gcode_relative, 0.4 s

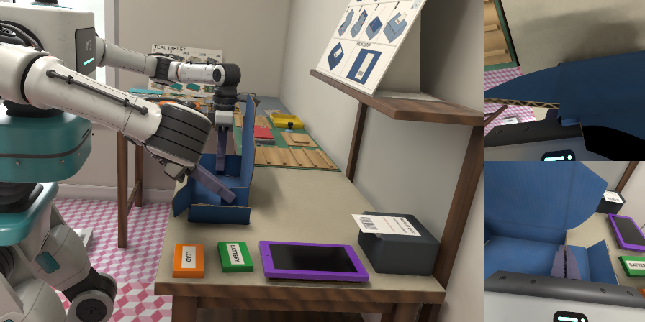R 468 -60 38, 81 -7 -58, -9 -100 0, 2. L 471 160 34, 0 0 -100, -9 -100 0, 8. Base. Camera 322 -928 424, 18 93 -32, 98 -16 9

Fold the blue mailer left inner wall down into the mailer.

T1 G91 G1 X0.0 Y0.0 Z0.0 A0.0 B0.0 C0.0 S4.9
T2 G91 G1 X0.0 Y0.0 Z0.0 A0.0 B0.0 C0.0 S0.0
